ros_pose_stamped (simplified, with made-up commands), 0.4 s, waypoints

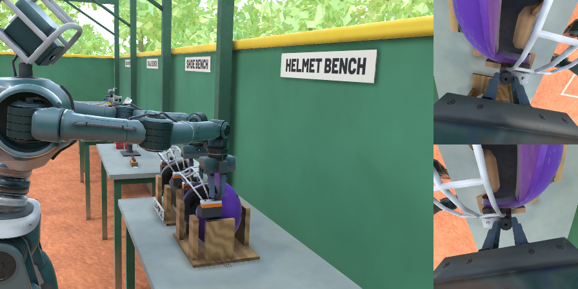R 594 -95 239, 1 -1 -100, 99 13 1, 26. L 590 135 237, 0 0 -100, -100 1 0, 27. Base. Camera 148 -1361 640, 32 93 -18, 95 -32 3
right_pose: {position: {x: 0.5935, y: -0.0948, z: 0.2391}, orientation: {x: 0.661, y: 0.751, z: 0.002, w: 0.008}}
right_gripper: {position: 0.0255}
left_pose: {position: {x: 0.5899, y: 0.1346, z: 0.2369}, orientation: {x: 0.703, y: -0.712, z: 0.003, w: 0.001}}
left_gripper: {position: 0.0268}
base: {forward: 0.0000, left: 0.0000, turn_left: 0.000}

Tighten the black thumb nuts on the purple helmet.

right_pose: {position: {x: 0.5935, y: -0.0958, z: 0.2390}, orientation: {x: 0.882, y: 0.470, z: 0.005, w: 0.004}}
right_gripper: {position: 0.0207}
left_pose: {position: {x: 0.5896, y: 0.1338, z: 0.2369}, orientation: {x: 0.409, y: -0.913, z: 0.002, w: 0.000}}
left_gripper: {position: 0.0209}
